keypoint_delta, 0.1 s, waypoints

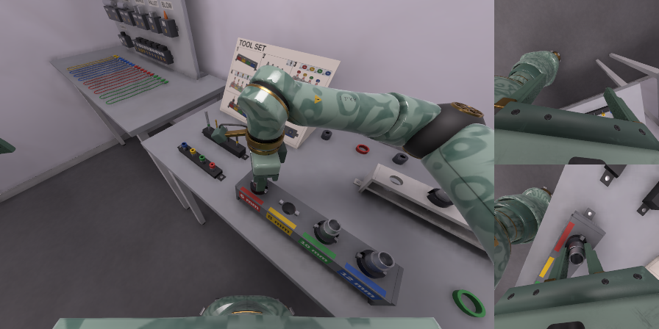R 31 336 233, 0 100 0, -8 0 100, 30. L -401 192 142, -1 100 0, -19 0 98, 110. Base. Head 0 50. Camera 1305, 0 76 64, 100 0 0

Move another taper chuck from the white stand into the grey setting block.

R499502500504500478500500522 L500499501 B500500500
